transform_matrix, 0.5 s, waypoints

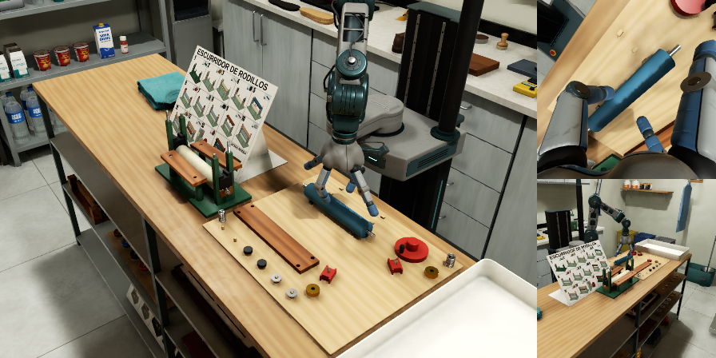R 424 208 87, 1 -1 -100, 100 0 1, 60, tips 0 -40 157, 124 0 138, 0 39 158, -124 0 138. Base. Camera 1209 986 875, -48 -67 -56, -81 59 0
matrix: 0.005 1.000 0.008 0.424 1.000 -0.005 -0.006 0.208 -0.006 0.008 -1.000 0.087; gripper: 0.060; thumb: 0.000 -0.040 0.157; index: 0.124 0.000 0.138; middle: 0.000 0.039 0.158; ring: -0.124 0.000 0.138
base: 0.000 0.000 0.000

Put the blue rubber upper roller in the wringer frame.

matrix: -0.007 1.000 -0.003 0.423 1.000 0.007 -0.004 0.206 -0.004 -0.003 -1.000 0.039; gripper: 0.059; thumb: 0.000 -0.039 0.157; index: 0.125 0.000 0.137
